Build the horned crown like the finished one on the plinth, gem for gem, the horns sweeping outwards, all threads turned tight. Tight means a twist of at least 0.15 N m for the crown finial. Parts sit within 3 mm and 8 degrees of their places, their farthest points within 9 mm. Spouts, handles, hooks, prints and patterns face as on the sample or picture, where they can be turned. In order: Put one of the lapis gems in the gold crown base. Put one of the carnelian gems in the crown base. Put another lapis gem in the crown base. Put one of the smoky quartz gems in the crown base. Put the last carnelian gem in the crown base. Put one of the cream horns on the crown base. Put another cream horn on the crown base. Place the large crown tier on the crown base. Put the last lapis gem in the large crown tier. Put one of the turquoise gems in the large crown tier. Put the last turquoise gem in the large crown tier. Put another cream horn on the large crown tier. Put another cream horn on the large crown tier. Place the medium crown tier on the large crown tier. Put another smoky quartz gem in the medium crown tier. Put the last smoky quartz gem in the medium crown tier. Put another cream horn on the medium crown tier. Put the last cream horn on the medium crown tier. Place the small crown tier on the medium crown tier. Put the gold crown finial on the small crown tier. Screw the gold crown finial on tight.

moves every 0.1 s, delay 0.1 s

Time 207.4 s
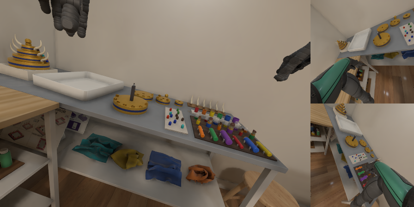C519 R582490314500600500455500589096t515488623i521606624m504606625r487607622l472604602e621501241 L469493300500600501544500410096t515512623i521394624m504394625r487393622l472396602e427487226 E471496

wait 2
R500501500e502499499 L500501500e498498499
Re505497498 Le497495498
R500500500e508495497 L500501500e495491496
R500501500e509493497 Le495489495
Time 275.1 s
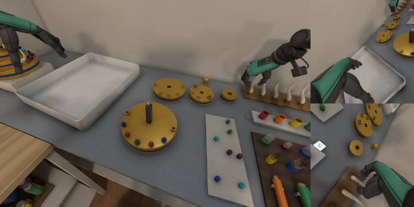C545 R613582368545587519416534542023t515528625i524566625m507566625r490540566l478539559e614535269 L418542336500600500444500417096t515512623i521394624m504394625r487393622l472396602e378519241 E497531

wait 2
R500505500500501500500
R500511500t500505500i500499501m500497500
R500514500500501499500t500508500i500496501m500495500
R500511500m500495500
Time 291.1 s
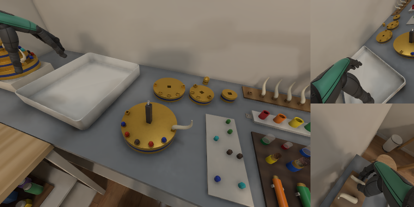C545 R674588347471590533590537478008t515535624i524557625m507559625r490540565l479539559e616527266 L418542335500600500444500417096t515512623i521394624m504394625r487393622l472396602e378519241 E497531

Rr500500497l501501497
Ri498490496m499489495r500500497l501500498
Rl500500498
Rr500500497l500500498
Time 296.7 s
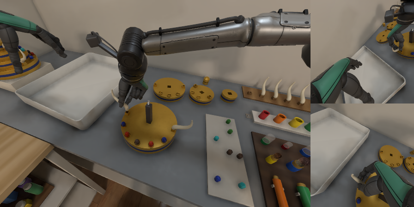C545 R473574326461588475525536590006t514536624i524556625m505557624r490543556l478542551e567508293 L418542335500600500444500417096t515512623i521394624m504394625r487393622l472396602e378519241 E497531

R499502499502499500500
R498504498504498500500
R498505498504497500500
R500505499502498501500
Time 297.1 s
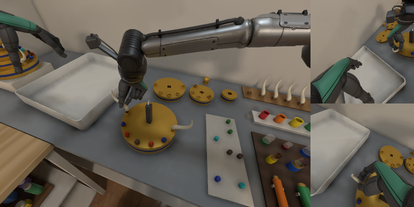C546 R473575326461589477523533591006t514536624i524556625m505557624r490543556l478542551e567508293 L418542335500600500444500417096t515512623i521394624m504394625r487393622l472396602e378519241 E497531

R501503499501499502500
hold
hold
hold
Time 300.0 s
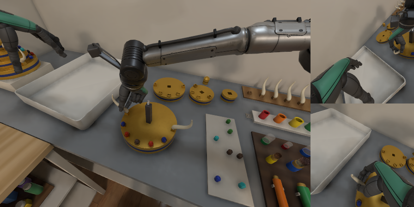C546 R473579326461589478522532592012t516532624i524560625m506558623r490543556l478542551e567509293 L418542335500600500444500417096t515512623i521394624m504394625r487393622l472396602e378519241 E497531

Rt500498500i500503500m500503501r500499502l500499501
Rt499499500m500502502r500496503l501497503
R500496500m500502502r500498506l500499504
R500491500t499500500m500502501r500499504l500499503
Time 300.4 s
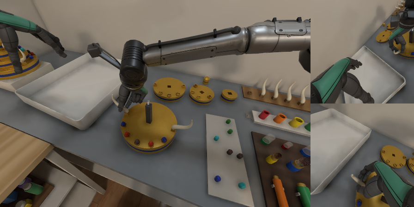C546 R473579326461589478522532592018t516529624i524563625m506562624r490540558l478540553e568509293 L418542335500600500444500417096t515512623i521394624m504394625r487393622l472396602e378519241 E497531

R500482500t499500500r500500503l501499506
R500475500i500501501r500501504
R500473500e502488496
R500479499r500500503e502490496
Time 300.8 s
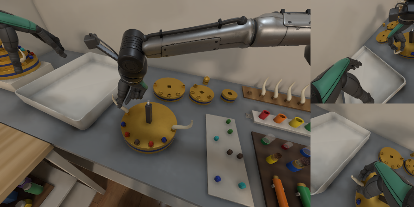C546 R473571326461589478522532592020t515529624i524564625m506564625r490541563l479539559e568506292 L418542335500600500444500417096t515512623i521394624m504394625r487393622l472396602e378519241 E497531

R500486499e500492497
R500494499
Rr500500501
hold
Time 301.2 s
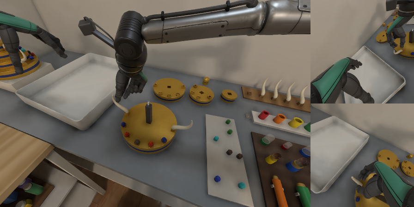C545 R473567326461589478522532592020t515529624i524564626m506564625r490540565l479539559e568504291 L418542336500600500444500417096t515512623i521394624m504394625r487393622l472396602e378520242 E497531

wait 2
Rt500496501i500506501m500497498
Rt500483502i498519502m499486486
Rt500471501i496531501m499480468
Rt500466498i493532497m499486460
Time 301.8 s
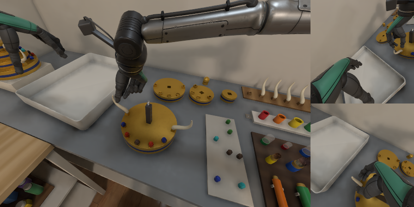C545 R473567326461589478522532592031t515520626i523577628m506554616r490540566l479539559e568504291 L418542336500600500444500417096t515512623i521394624m504394625r487393622l472396602e378520241 E497531

Rt500474497i494523496m501494466
Rt500485497i495510496m501500482
Ri498505498m501500492
hold
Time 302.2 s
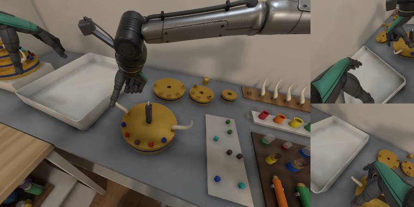C545 R473567326461589478522532592070t515489623i516604624m506544576r490540566l479539559e568504291 L418542336500600500444500417096t515512623i521394624m504394625r487393622l472396602e378520241 E497531

hold
R503500506501494499500t500502501i500491502
R506501511503488498500t500508502i500485502
R509502516504483498500t500512501i500484501
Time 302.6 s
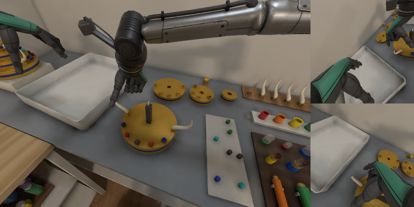C545 R473567327462590477520532593071t515488623i515603624m506544574r490540566l479539559e569504291 L418542336500600500444500417096t515512623i521394624m504394625r487393622l472396602e378520242 E497531

R510502517504482497500t500513501i500488500
R510502518504481497500i499489500
R509501517504481497500i499488500
R510502517505481498500t500503498i500488500
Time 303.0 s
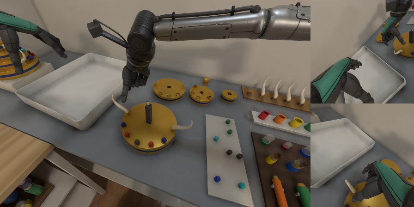C545 R477568333471592474497526596046t515503626i515585625m506544574r490540566l479539559e572508292 L418542336500600500444500417096t515512623i521394624m504394625r487393622l472396602e378520241 E497531

R510502516505480498500t500507499i500488500
R510503516505480498500t500510500i500489500e505508501
R510502517505481498500t500511500i500494500e503506501
R510502517505481498500t500511500i500496500
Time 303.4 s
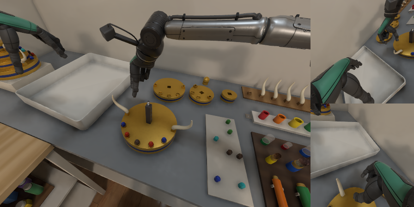C545 R481569340481595474471520594033t515510624i515570626m506544574r490540566l479539559e575512292 L418542336500600500444500417096t515512623i521394624m504394625r487393622l472396602e378520241 E497531

R510502516505481498500t500511500
R510502516505480498500t500511500
R510502516505480499500t500503499i501494498
R510502516505481499500t500501500i500499500
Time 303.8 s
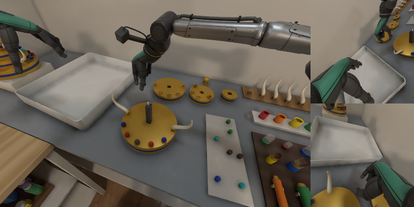C545 R486570348492597477445515582016t515524625i515567626m506544574r490540566l479539559e576517293 L418542335500600500444500417096t515512623i521394624m504394625r487393622l472396602e378519241 E497531

R511502516505481499500t500502500i500499500
R511503516505480500500t501510498i501494498m500500498r500500499l500501499
R510503516505480500500t500502500i500501500m499500500r499500500l500501500
R510502516506481500500t499500500m500500501
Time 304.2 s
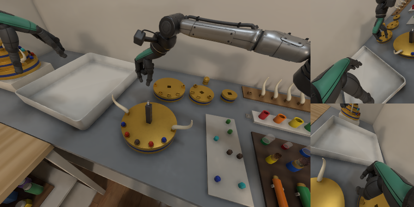C545 R490571354497598482427510567012t515527624i516563625m506544574r490540566l479539559e575521294 L418542336500600500444500417096t515512623i521394624m504394625r487393622l472396602e378519241 E497531

R510502515506481501500t499497501m500500501r500500501l500500501
R511503515505480501500
R511504515505480501500
R511505515505480501500e486507503
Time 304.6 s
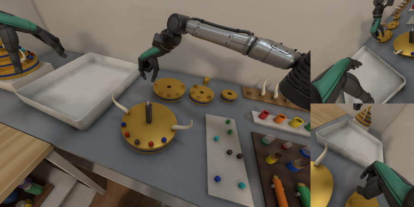C545 R495572362500599490410505543013t515527624i515566625m506544574r490540566l479539560e571528295 L418542336500600500444500417096t515512623i521394624m504394625r487393622l472396602e378519241 E497531

R511506515505481502500
R511508516505481501500
R510513515505482501500
R507517510504486501500
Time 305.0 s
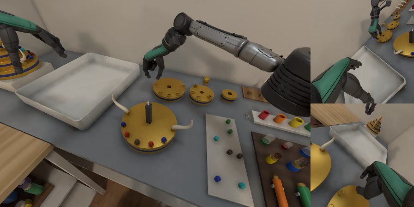C545 R499575368500600497402500518013t515527624i515566625m506544574r490540566l479539560e563531297 L418542335500600500444500417096t515512623i521394624m504394625r487393622l472396602e378519241 E497531

R504518505502492501500
R502512501501497500500
hold
R500500500
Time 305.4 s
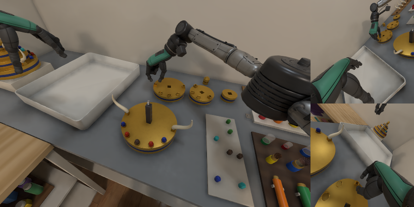C546 R500581371499600500400499507013t515527624i515566625m506544574r490540566l479539560e559533297 L418542335500600500444500417096t515512623i521394624m504394625r487393622l472396602e378519241 E497531

hold
hold
hold
hold
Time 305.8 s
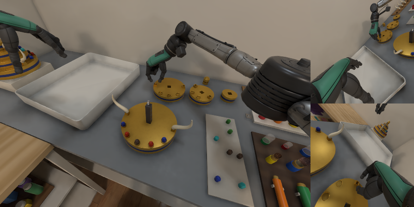C546 R500581371499600500400499508013t515527624i515566625m506544574r490540566l479539560e559533297 L418542335500600500444500417096t515512623i521394624m504394625r487393622l472396602e378519241 E497531

R500504499500499500500
R500509498t500504500i500498500
R500513498t500506500i500496500
R501511500i500495500
R501506500t500505500i500495500
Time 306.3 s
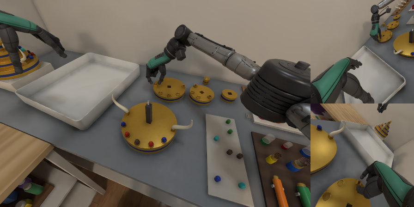C546 R500585370499600500400499507008t515531624i516563625m506544574r490540566l479539560e559535296 L418542335500600500444500417096t515512623i521394624m504394625r487393622l472396602e378519241 E497531

Rt500504500i500495500
R500500499t500505500i500495500
Rt501505498i501494498r500500499
Rt502516494i503484493m500500498r500500497l500500498
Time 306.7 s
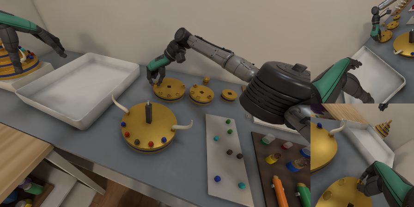C545 R500586370499600500400499507003t515534625i515560626m506544574r490540566l479539560e559536297 L418542335500600500444500417096t515512623i521394624m504394625r487393622l472396602e378519241 E497531

Rt503527488i505474487m500500497
R500500500t504530486i506472486m500500497r500500497l501500497
Rm500500497r500500497
Rm500500497r500500497l501501498
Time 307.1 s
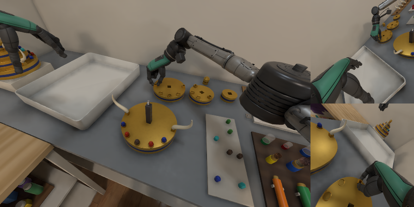C545 R500586370499600500400499507000t515536624i516558625m506544571r490540563l479539557e559536296 L418542335500600500444500417096t515512623i521394624m504394625r487393622l472396602e378519241 E497531

Rm500500497r500500497l500500498
Rm500500497r500500497l500500498
R500495500
R500486500m500500497r500501497l500501498
R499472498
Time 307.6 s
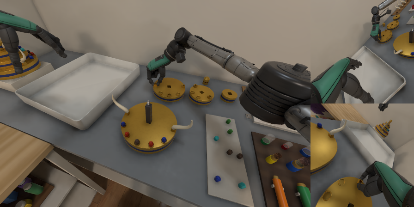C546 R500584370499600500400499507000t515536624i516558625m506544567r490540559l479540554e559535296 L418542335500600500444500417096t515512623i521394624m504394625r487393622l472396602e378519241 E497531

R498459495500501500500e510479500
R495451488500502500500m500500497r500501498l500501498
R491450477500504499500
R487452469500506499500
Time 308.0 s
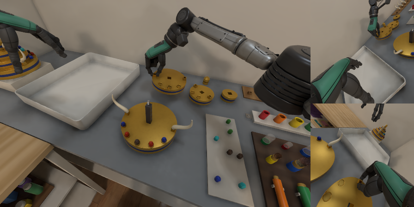C546 R499569367499600500400499509001t515535624i516558625m507544564r490541557l478541552e563529296 L418542335500600500444500417096t515512623i521394624m504394625r487393622l472396602e378519241 E497531

R485453465500507500500m500501499r499502499
R484455463500507500500e522476492
R483458461500507500500e519476491
R482464459499507500500e515476491
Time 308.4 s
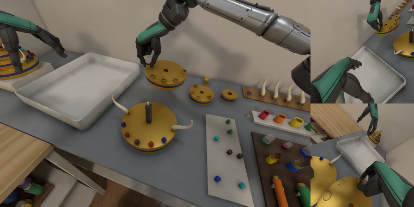C545 R492549351500600501402499519001t515535624i516558625m507545563r490543555l478542551e577518293 L418542336500600500444500417096t515512623i521394624m504394625r487393622l472396602e378519241 E497531

R482472456499508500500
R482480458499508500500
R484488463500507500500
R485497465499506500500
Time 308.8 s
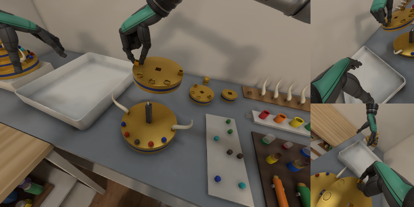C546 R486540336499600500404499529001t515535624i516558625m507545563r490543555l478542551e581512290 L418542335500600500444500417096t515512623i521394624m504394625r487393622l472396602e378519241 E497531

R484504463499506500500e505490495
R487511468499506500500
R492516481
R497515493
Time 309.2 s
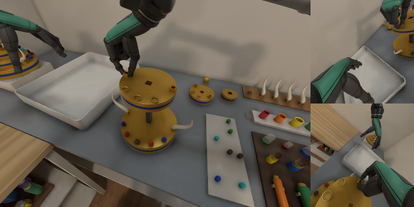C546 R481543322499600500407499536001t515535624i516558625m507545563r490543555l478542551e583508288 L418542335500600500444500417096t515512623i521394624m504394625r487393622l472396602e378519241 E497531

hold
R500502499
R500499499
R500499499500500499500 L500499499
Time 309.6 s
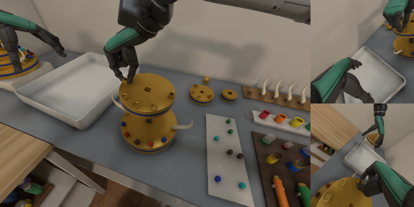C546 R480546321499600499407499537001t515535624i516558625m507545563r490543555l478542551e583509289 L418542335500600500444500417096t515512623i521394624m504394625r487393622l472396602e378519241 E497531

hold
hold
hold
R502504500500501502500
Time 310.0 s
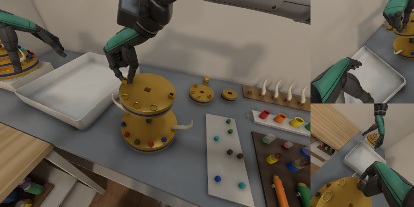C546 R480546321500600499407500537001t515535624i516558625m507545563r490543555l478542551e583509289 L418542335500600500444500417096t515512623i521394624m504394625r487393622l472396602e378519241 E497531

R504509500500502504500
R505511500500502504500
R503509499
R501509499
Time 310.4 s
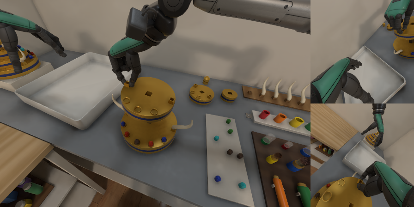C546 R481550321495600500408496539001t515535624i516558625m507545563r490543555l478542551e587512288 L418542335500600500444500417096t515512623i521394624m504394625r487393622l472396602e378519241 E497531

R500510499
R500509500
R499509500
R499508500e499499500
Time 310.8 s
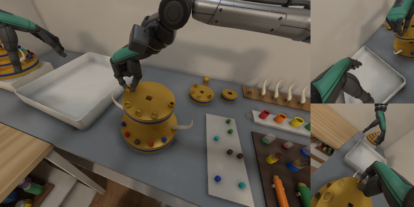C546 R481554321495600500408496539001t515535624i516558625m507545563r490543555l478542551e587514288 L418542335500600500444500417096t515512623i521394624m504394625r487393622l472396602e378519241 E497531

R499508500
R499504500
hold
hold
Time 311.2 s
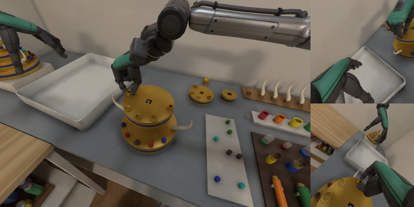C545 R481557322495600499408496539001t515536624i516558625m507545563r490543555l478542551e587514289 L418543336500600500444500417096t515512623i521394624m504394625r487393622l472396602e378520242 E497531

hold
hold
hold
R499505500500500499500
R499511500499500497500
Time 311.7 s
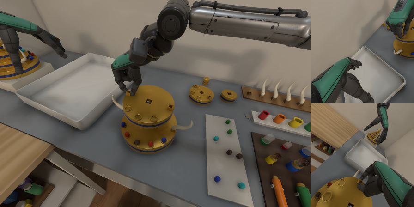C545 R481557322495600500408496539001t515535624i516558625m507545563r490543555l478542551e587514289 L418542336500600500444500417096t515512623i521394624m504394625r487393622l472396602e378520241 E497531

R499518500
R499522500499500498500
R500525499
R500525500
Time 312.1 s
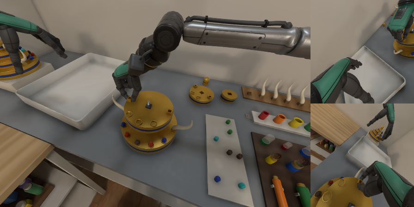C545 R481565322499600498408499539001t515536624i516558625m507545563r490543555l478542551e585516290 L418542336500600500444500417096t515512623i521394624m504394625r487393622l472396602e378520241 E497531

R500522500500500499500e498506502
R500520500e497504502
R499515500
R499512500
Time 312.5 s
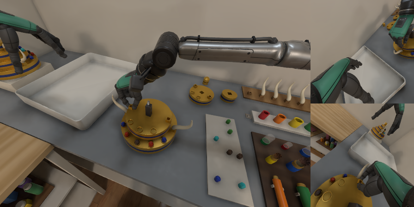C545 R481575322500600498408501539001t515536624i516558625m507545563r490543555l478542551e584520291 L418542335500600500444500417096t515512623i521394624m504394625r487393622l472396602e378519241 E497531

R499506500
R500502500500500499500
hold
hold
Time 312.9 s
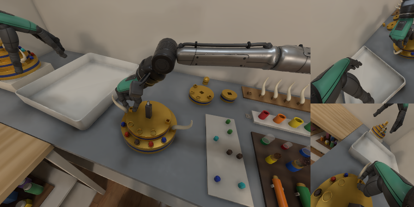C545 R481576322500600498408501539001t515536624i516558625m507545563r490543555l478542551e584520291 L418542336500600500444500417096t515512623i521394624m504394625r487393622l472396602e378519241 E497531

Rt503522491i504479491
R500499500t501508498i501492498
R500498500t500499500i500501500
Rt500499500i500501500
Rt500499500i500502500
Rt500498500i500502500
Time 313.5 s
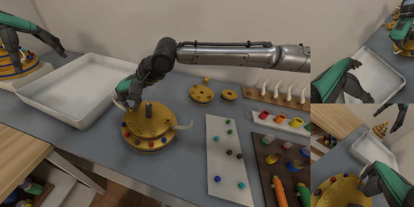C545 R481576322500600498408501539004t515533624i516560625m507545563r490543555l478542551e584520291 L418542335500600500444500417096t515512623i521394624m504394625r487393622l472396602e378519241 E497531

Rt500497499i499503499
hold
Rt500497500m500499504r500498504l501498502
R500500499i500501501l501497503
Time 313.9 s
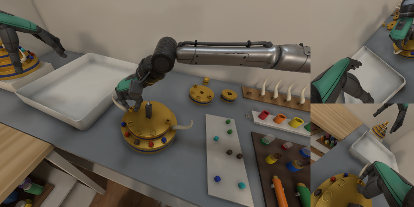C545 R481576322500600498408501539009t515531623i515563625m507545563r490543556l478542551e584520291 L418542336500600500444500417096t515512623i521394624m504394625r487393622l472396602e378519241 E497531

Rt500499501m500499508r500498507l500498505
R500496499m500500505r500500504
R500490500r500500503l500500503
R500480500m500500502r500500502
